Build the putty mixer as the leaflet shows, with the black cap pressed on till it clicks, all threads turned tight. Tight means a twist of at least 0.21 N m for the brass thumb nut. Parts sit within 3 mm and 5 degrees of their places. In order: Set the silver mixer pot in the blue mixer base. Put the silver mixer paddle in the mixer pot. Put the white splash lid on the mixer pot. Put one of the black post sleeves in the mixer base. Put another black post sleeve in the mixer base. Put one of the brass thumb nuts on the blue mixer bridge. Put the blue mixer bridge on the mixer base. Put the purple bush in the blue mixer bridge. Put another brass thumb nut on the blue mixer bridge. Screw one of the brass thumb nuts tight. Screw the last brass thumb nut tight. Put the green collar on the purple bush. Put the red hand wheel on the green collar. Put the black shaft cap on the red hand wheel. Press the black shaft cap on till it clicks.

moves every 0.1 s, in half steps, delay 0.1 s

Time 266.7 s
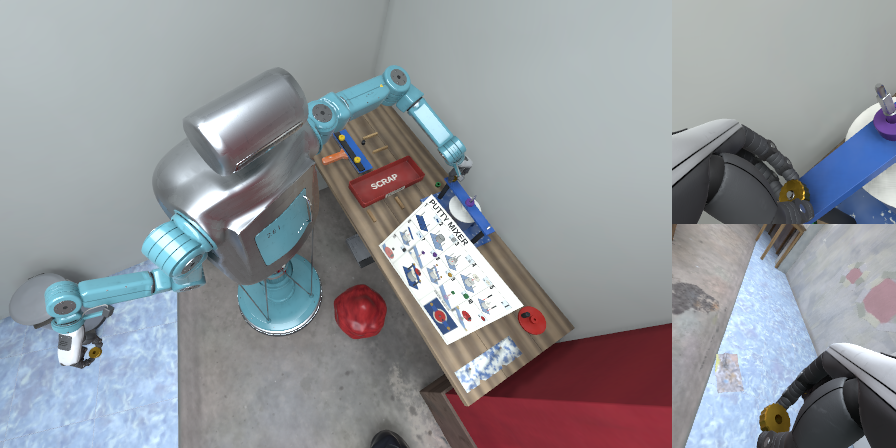C562 R342747275500600500478500403013t515527624i515565625m507545563e402728328 L628734431499600500413499451017t521470624i524436625m503440624e553661462

Lt495459478i495528487m502512494
L500500500500500500500
hold
hold
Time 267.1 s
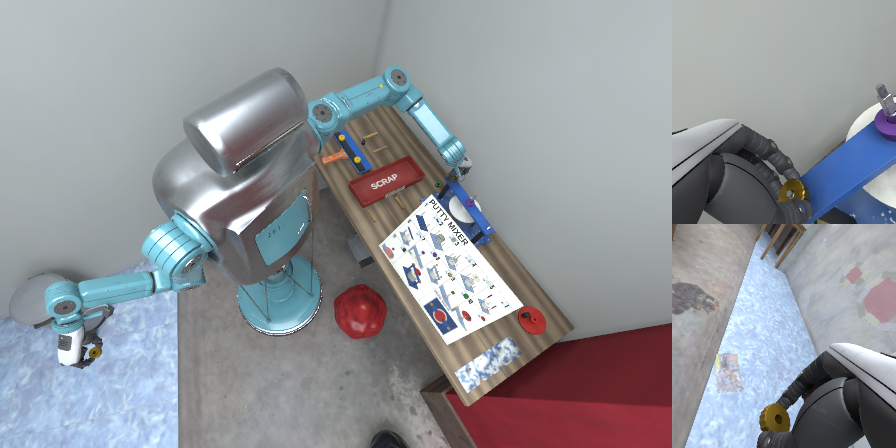C562 R342747275500600500478500403013t515527624i515565625m507545563e402728328 L628734431499600500413499450017t521470623i525436625m504439624e553661462

Lt494459478
Lt495470487i496521492m501509496
Lt497491497i498506498m500503499
Lt500501500i500499500m500499500
Lt500501500i500499500
Lt499502500i500499500m501498500
Lt499502500i500498500m500497500
Lt498506500i500494500m500492500
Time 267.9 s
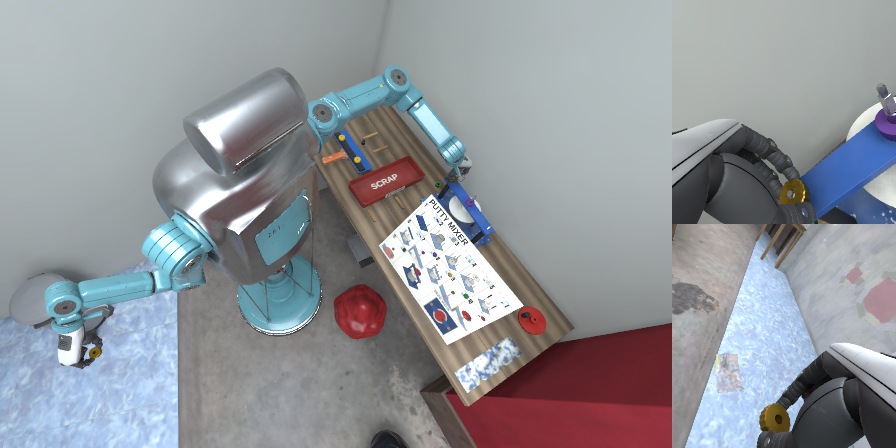C562 R342747275500600500478500403013t515527624i515565625m507545563e402728328 L628734431499600500413499451022t521472624i525434625m503437625e553661462

Lt496512500i499487500m501485500
Lt496510501i497489500m501486500
Lt496506501i497495500m501492501
Lm500498500
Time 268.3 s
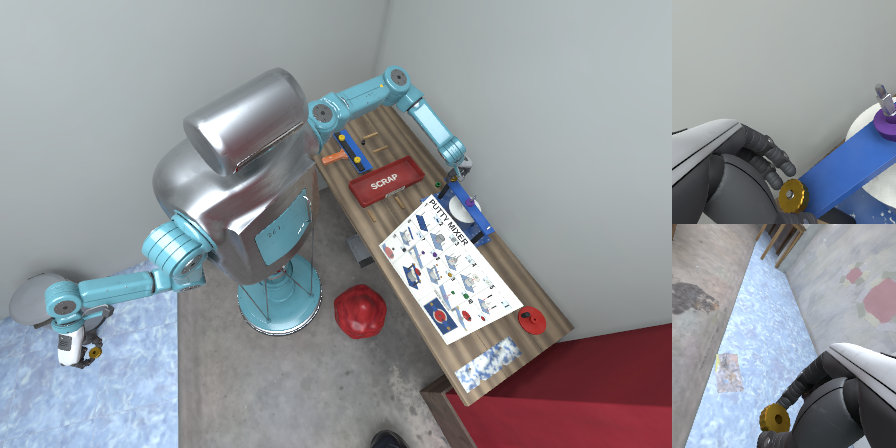C562 R342747274500600500478500403013t515527624i515565625m507545563e402728328 L628734431499600500413499451044t518482624i524423626m504424625e553661462

Lm500501500
hold
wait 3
R503496497
R516486485500494500500
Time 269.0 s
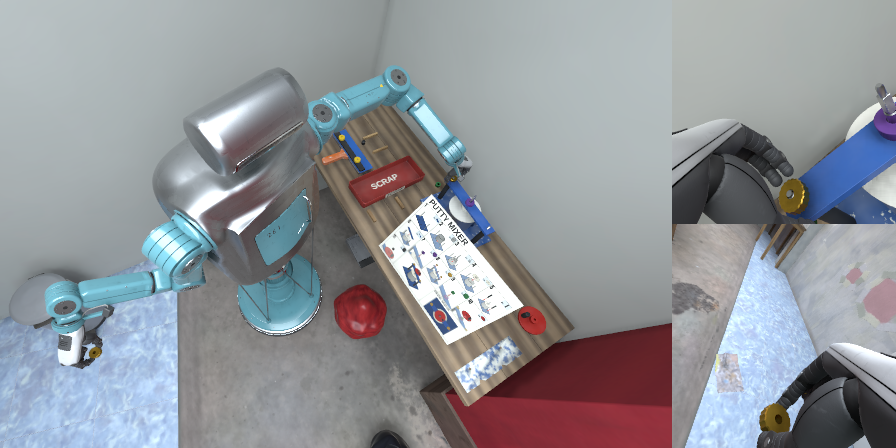C562 R343747274500600500478500403013t515527624i515565625m507545563e402728328 L628734431499600500413499451046t516484625i522423625m504423625e553661462

R533476471500488500500
R547464457500484500500
R558458450500482500500 L500494500500502500500
R560454447500480500500e495500466 L501470499500506500500
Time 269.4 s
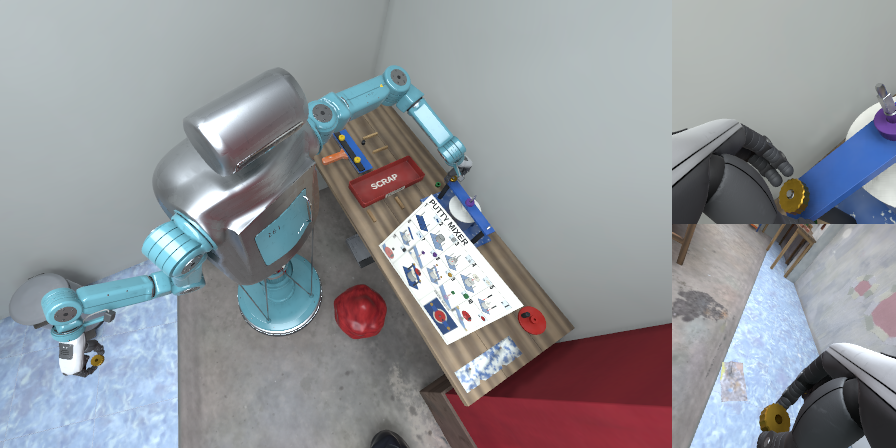C562 R350741268499600501486500401013t515527624i515565625m507545563e401729326 L628734431498600500413499451046t516484625i522423625m504423625e553661462

R560454447499480499500e492500460 L499444493500506500500
R559454446499480499500e484496463 L488422479499506499500
R559454446500480500500e465490484 L472412460500510500500
R559454446500480500500e443480502 L456414443500514500500
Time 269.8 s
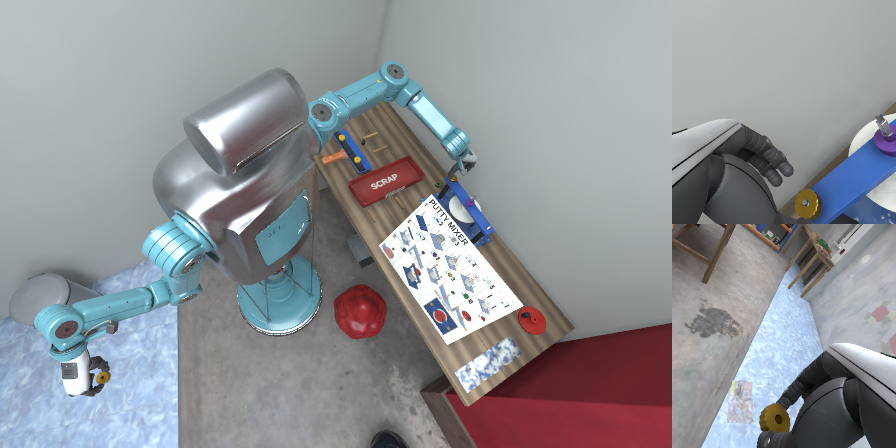C562 R363731257499600500500500400013t515527624i515565625m507545563e399728319 L627722428499600500411499455046t516484625i522423625m504423625e551659465

R559454446500480497500e431472506 L445424428500518500500
R559454446500478497500e424464499 L442432423500520500500
R560454445499478499500e421456490 L441434421500520500500
R562454446499480499500e420448480 L441434421500520500500
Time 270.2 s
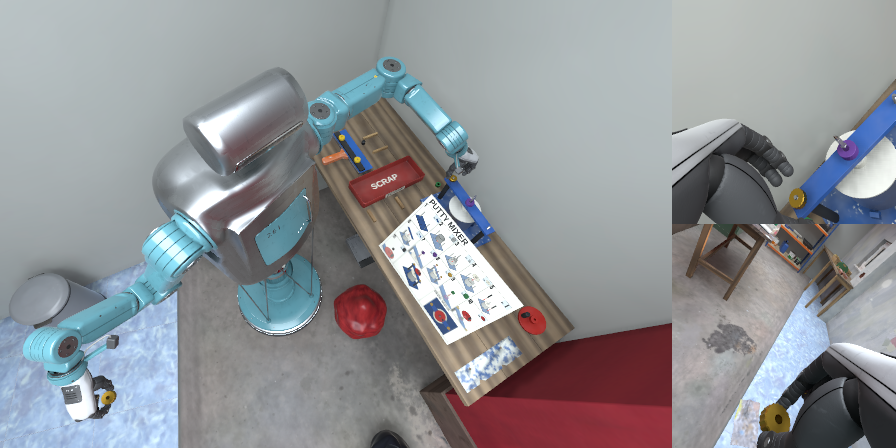C562 R375722246499600501515501401013t515527624i515565625m507545563e386723318 L615706414500600500406500467046t516484625i522423625m504423625e549657466

R562454446499480499500e419440470 L441436421500520500500
R560454445499480499500e426436458 L439446417500520500500
R560454445499480499500e452446438 L437458414500522500500
R560452445499480499500 L434474411500522500500
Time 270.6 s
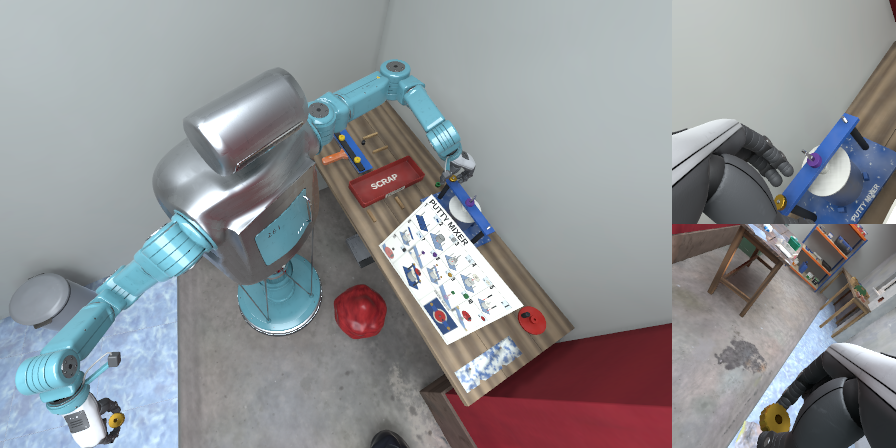C562 R388713235499600501529501404013t515527624i515565625m507545563e370711312 L603694397501600500402501481046t516484625i522423625m504423625e553655462

R560452445499480499500 L432490410500522500500
R560454445499480499500 L431504408500524500500
R560454445499480499500 L431512408500524500500
R560454447499480499500 L431518408500522500500
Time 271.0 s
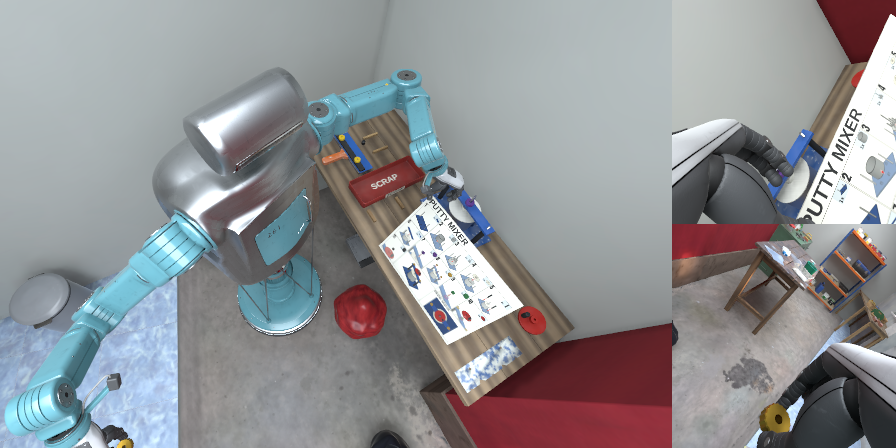C562 R401703223500600501543501410013t515527624i515565625m507545563e367703295 L589692378502600500400502498046t516484625i522423625m504423625e560655452

R560452447499480499500 L431522408500522500500e537504423
R560454447499480499500 L432526410500524500500e531504417
R557456450500480500500 L432526410499524499500e526508409
R546464458500484500500 L431526411497522500500e520512406
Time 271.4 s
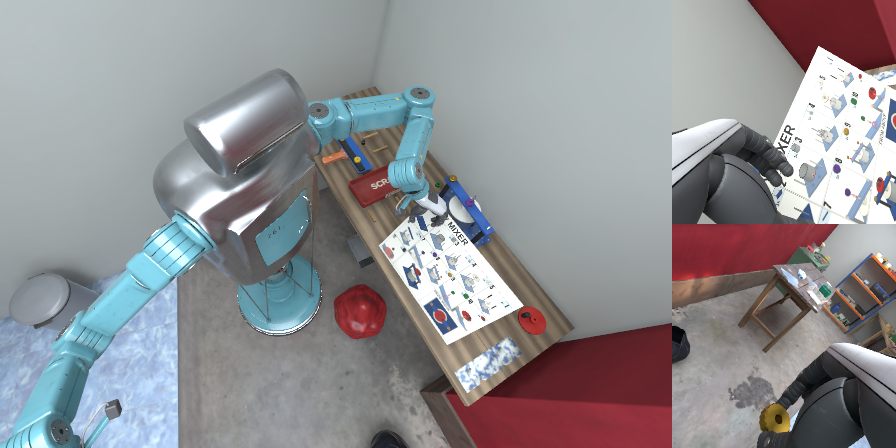C562 R413694212500600501556501417013t515527624i515565625m507545563e368693279 L575697359502600500401502514046t516484625i522423625m504423625e568656436

R535474470499488499500 L431526411499522501500e516514404
R517486483 L434524414500522500500e509514403
R506494494 L439522420500520500500e503514411
L452516435499516499500e497510428
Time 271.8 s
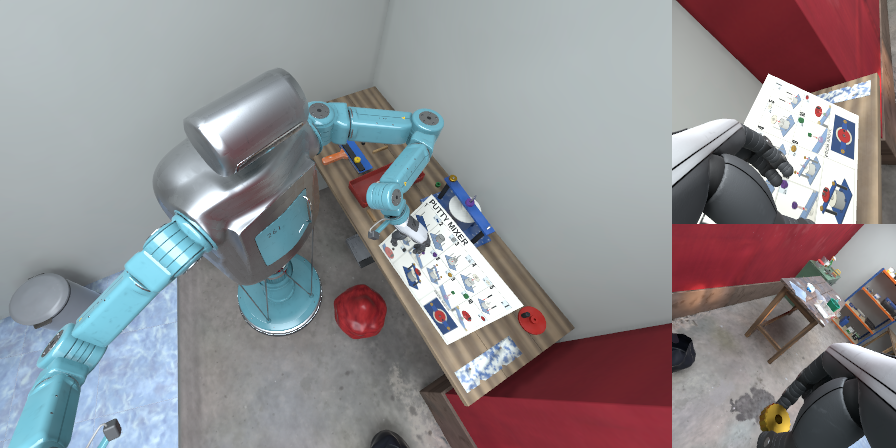C562 R419689207500600500561500421013t515527624i515565625m507545563e370685270 L561702341503600500405503530046t516484625i522423625m504423625e571659415

L465510456499512499500
L482506478
L494502494499502501500
L500500500
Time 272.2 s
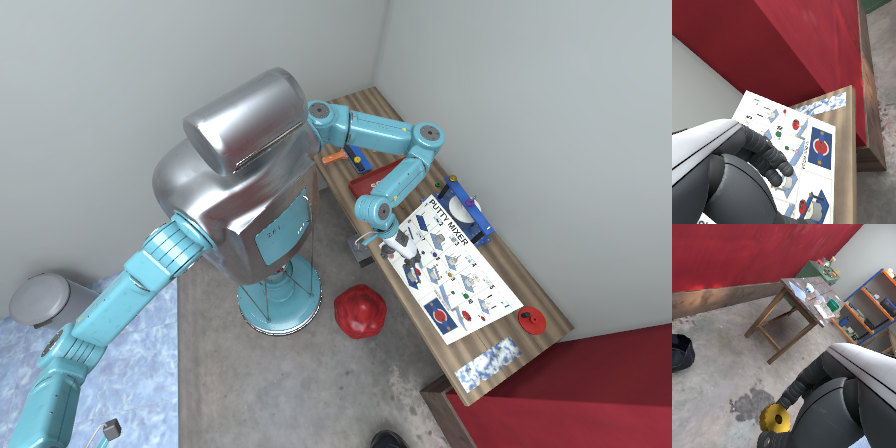C562 R419689207500600500561500421013t515527624i515565625m507545563e370685270 L554704333503600499407504536046t516484625i522423625m504423625e570660403

hold
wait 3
L501502499
hold
hold
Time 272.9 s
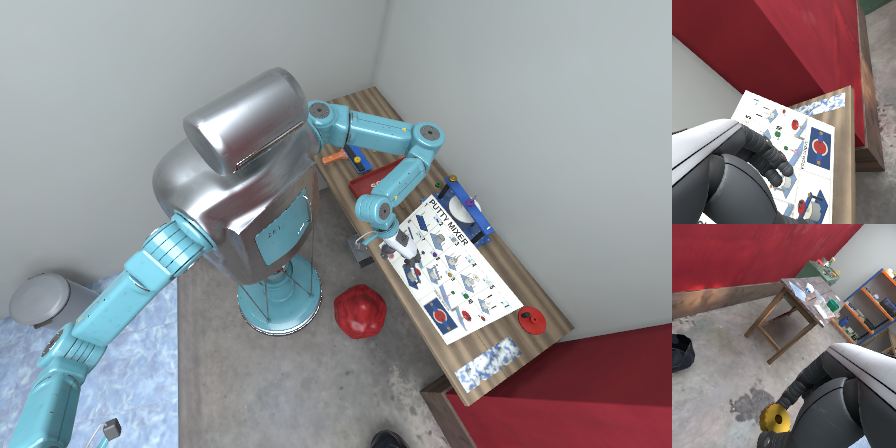C562 R419689207500600500561500421013t515527624i515565625m507545563e370685270 L555704333503600499407503536046t516484625i522423625m504423625e570660404

hold
R500500500
Re487484504
Re477470508
Re474466511
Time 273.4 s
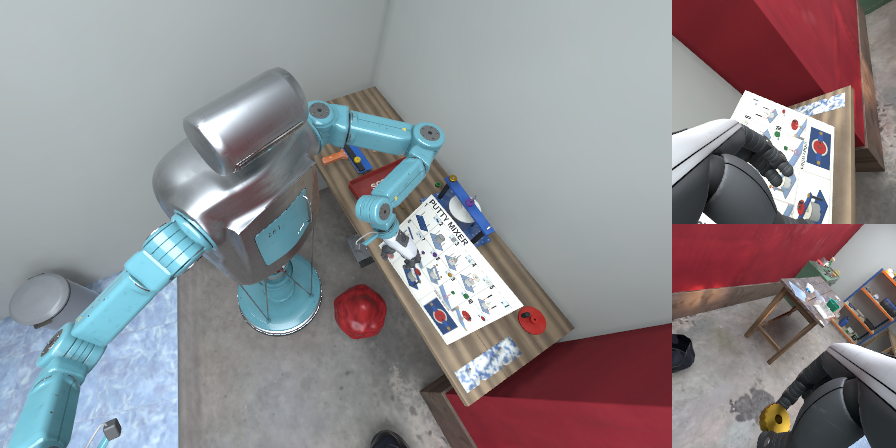C562 R419689207500600500561500421013t515527624i515565625m507545563e369684271 L555704333503600499407503536046t516484625i522423625m504423625e570661404

Re479470510
Re480472511
Re481470510
Re484474510
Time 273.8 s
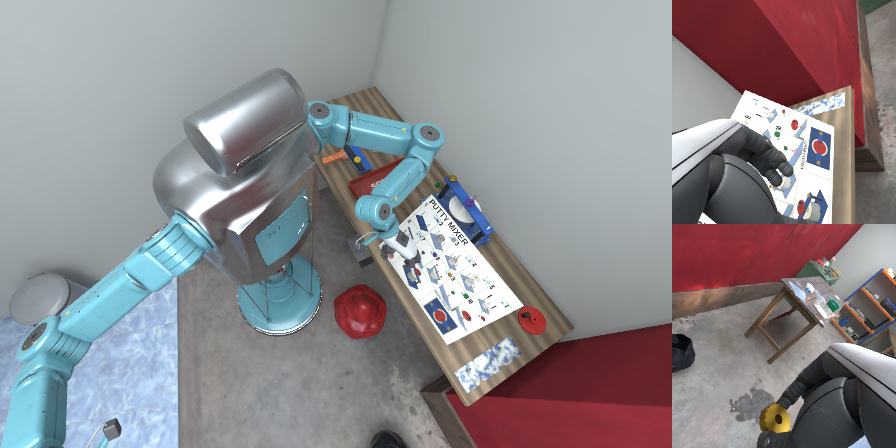C562 R419689207500600500561500421013t515527624i515565625m507545563e365677273 L555704333503600499407503536046t516484625i522423625m504423625e570661404

hold
hold
hold
hold
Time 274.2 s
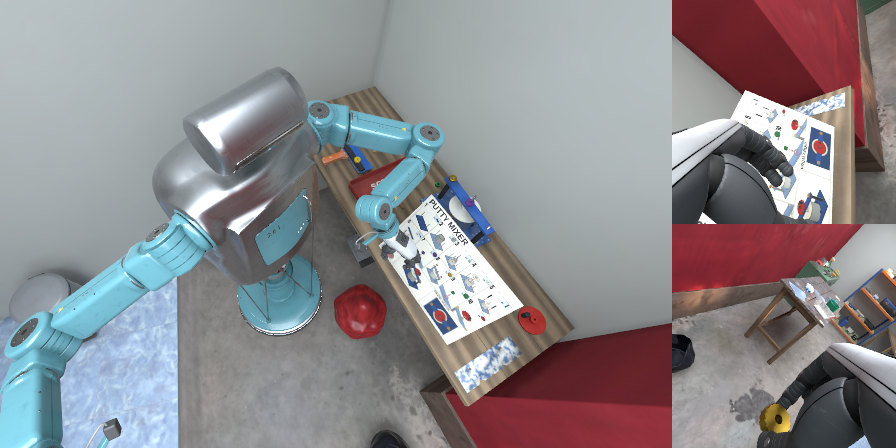C562 R419689207500600500561500421013t515527624i515565625m507545563e363674274 L555704333503600499407503536046t516484625i522423625m504423625e570661404

hold
B500499504
B499498512
B499497521
B499496528
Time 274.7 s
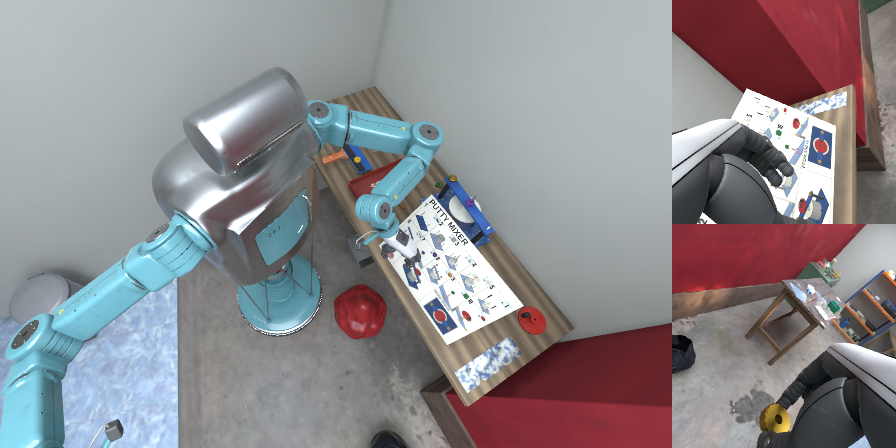C562 R421689206500600500563500422013t515527624i515565625m507545563e364674273 L555704334503600499406503535046t516484625i522423625m504423625e569661405

B499495535
L500500500 B498494543
B497493550
B497491556
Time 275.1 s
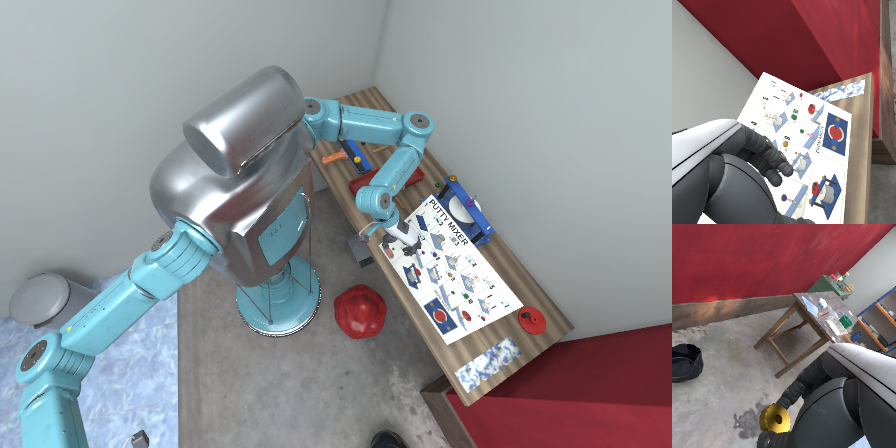C562 R437689203500600500570500429013t515527624i515565625m507545563e373674263 L556704344503600499403503525046t516484625i522423625m504423625e564661416

B497490562
B498490567
B498490571
B497489575
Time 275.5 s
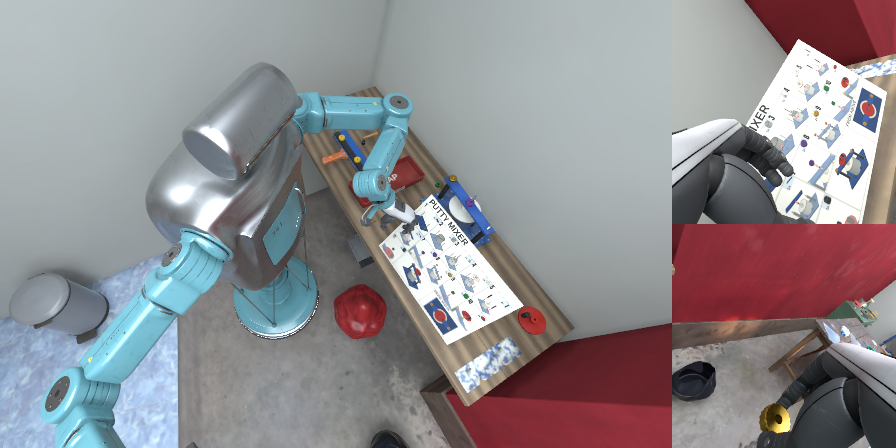C562 R465689200500600500582500443013t515527624i515565625m507545563e391674248 L556704361503600499400503507046t516484625i522423625m504423625e550661434

B496488578
B496488581
B497488582
B497488583
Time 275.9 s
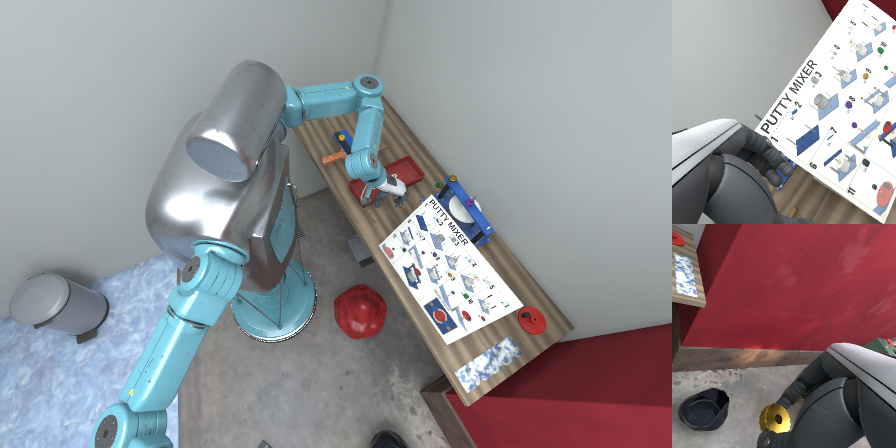C562 R500689205500600500593500464013t515527624i515565625m507545563e418674234 L552704383503600500402503483046t516484625i522423625m504423625e529661452

B497488583
B497488582
B497488580
B497488578
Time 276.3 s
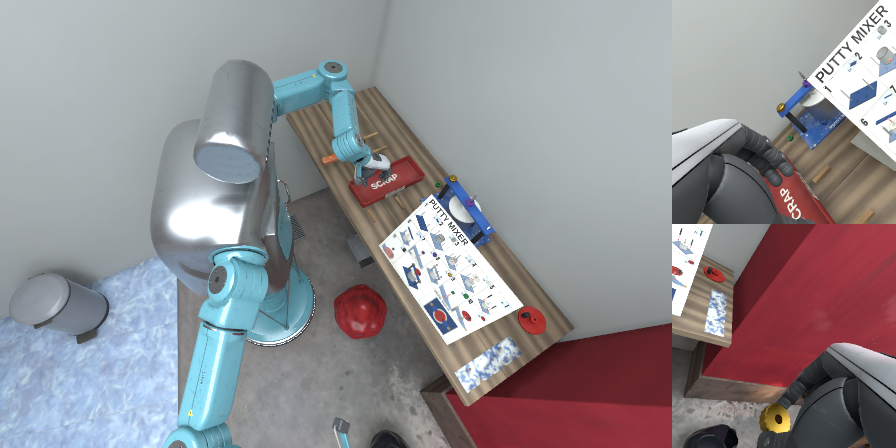C562 R536689220500600500599500488013t515527624i515565625m507545563e449674226 L541704404503600501409503459046t516484625i522423625m504423625e502661465

B497489575
B497489570
B497490566
B497491561
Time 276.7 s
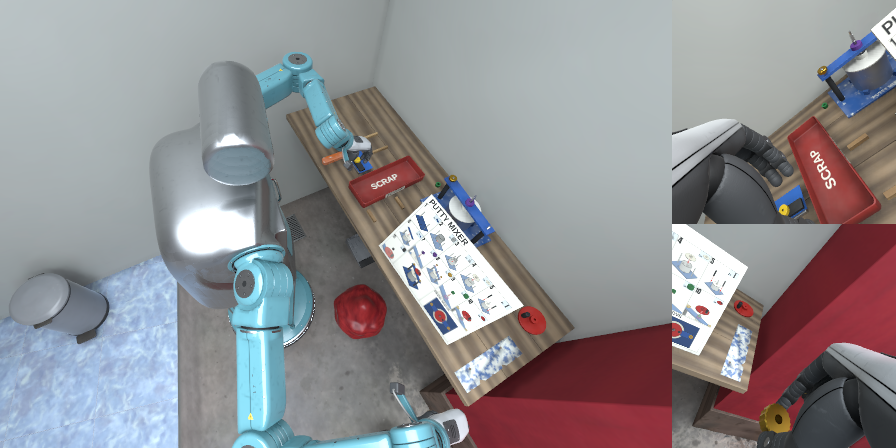C562 R565689240500600500599500511013t515527624i515565625m507545563e478674226 L528704421503600502421503439046t516484625i522423625m504423625e476661471

B497492555
B498493549
B498494542
B499495535
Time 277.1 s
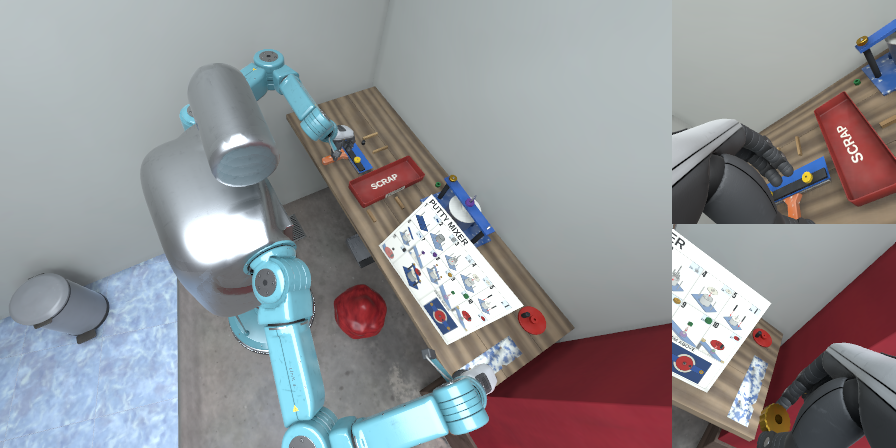C562 R582689259500600500596500528013t515527624i515565625m507545563e499674231 L515704431502600502432503427046t516484625i522423625m504423625e455661472

B499496527
B499497519
B499498511
B500499506
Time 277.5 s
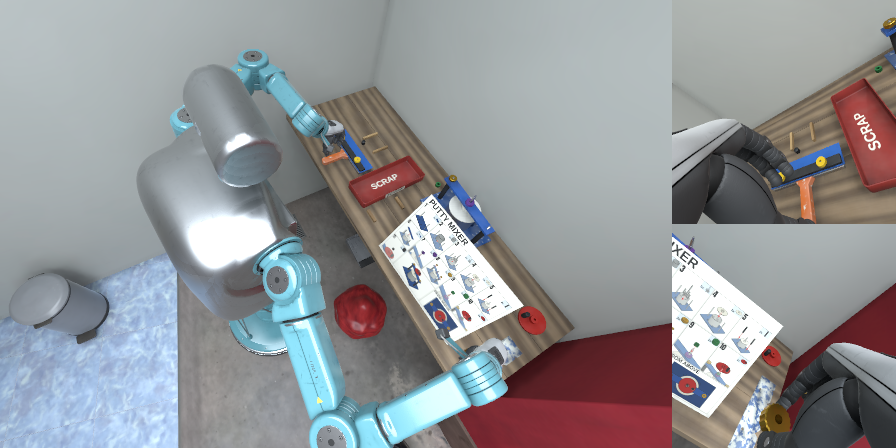C562 R590689270500600500593500536013t515527624i515565625m507545563e510674235 L508704435502600502439503421046t516484625i522423625m504423625e445661471

B502501508
B505502519
B508503532
B510504544
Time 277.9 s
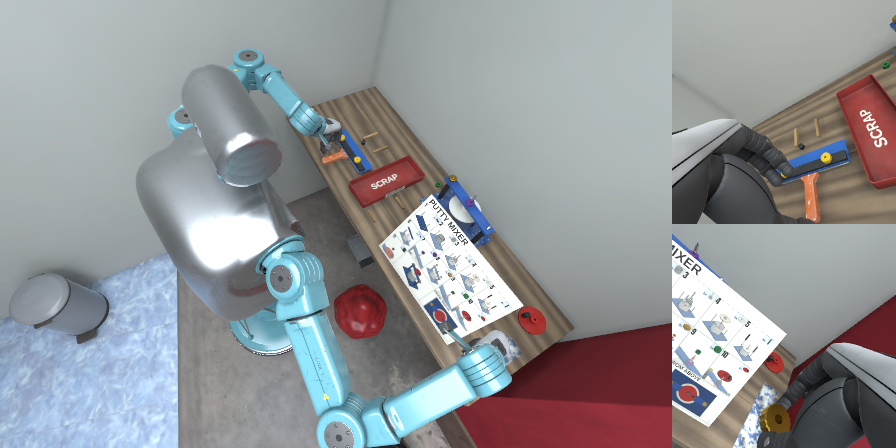C562 R593689275500600501592500539013t515527624i515565625m507545563e514674238 L506704438502600503441503419046t516484625i522423625m504423625e441661471

B513506554
B515507562
B516507568
B517507573
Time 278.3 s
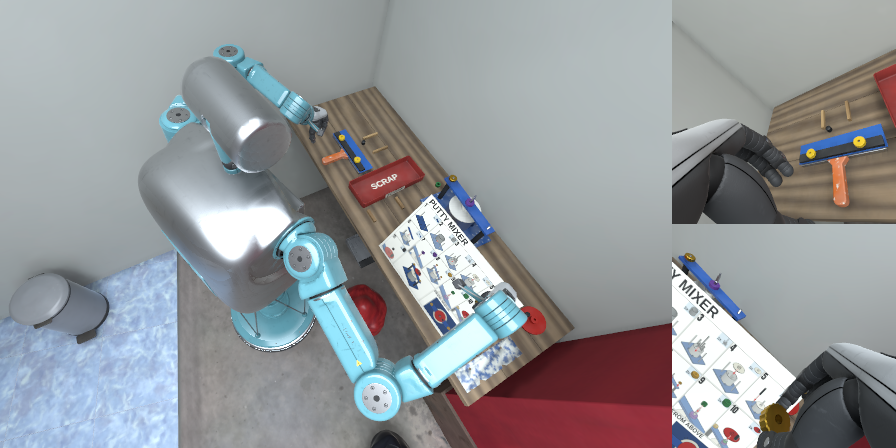C562 R605689305500600500585500553013t515527624i515565625m507545563e533674255 L494704452502600503455503411046t516484625i522423625m504423625e425661475

B518508576
B518508577
B517508575
B517508572
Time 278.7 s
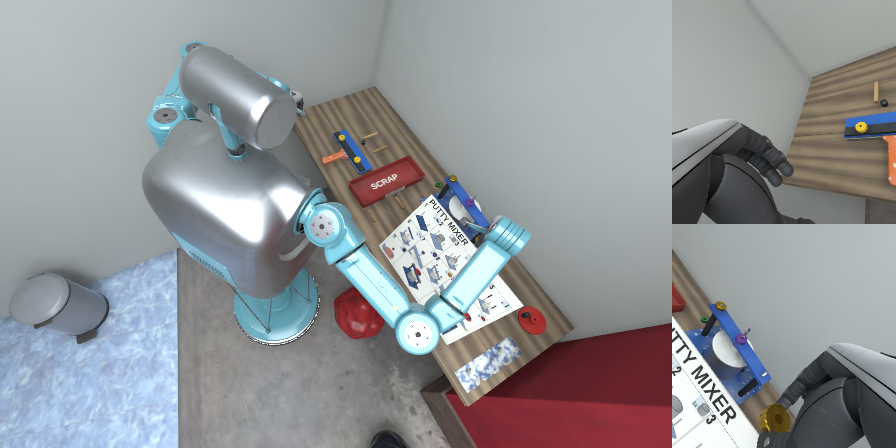C562 R615689350500600500570500571013t515527624i515565625m507545563e555674286 L472704469501600503476503403046t516484625i522423625m504423625e400661475

B516507566
B514506558
B511505549
B509504539
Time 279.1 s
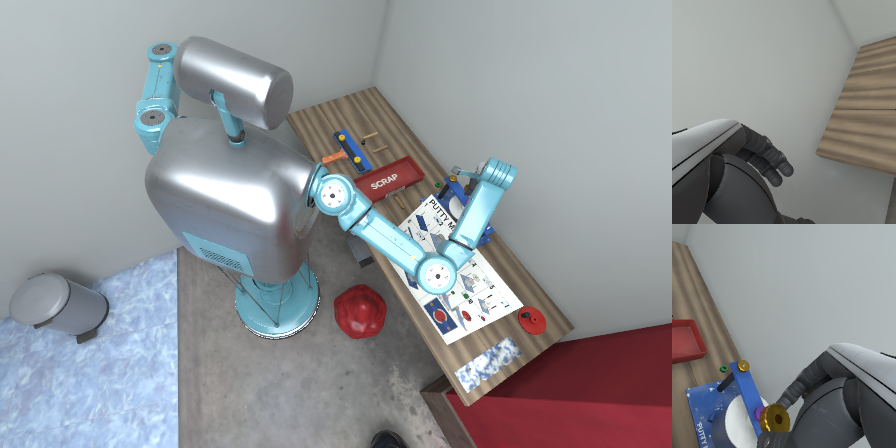C562 R614689392500600500555500584013t515527624i515565625m507545563e569674317 L451704479501600503496503400046t516484625i522423625m504423625e378661471

B506502528
B504501515
hold
hold
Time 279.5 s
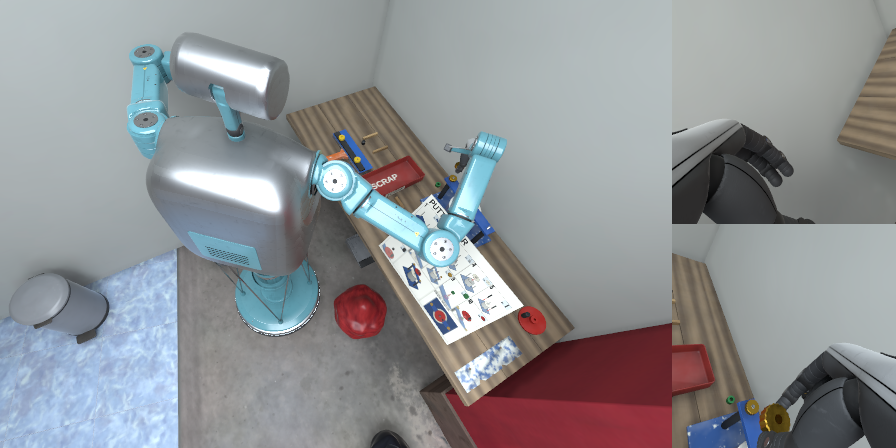C562 R611689410500600500547500588013t515527624i515565625m507545563e573674331 L440704482500600503505503400046t516484625i522423625m504423625e369661467

hold
hold
hold
R515512488500502500500
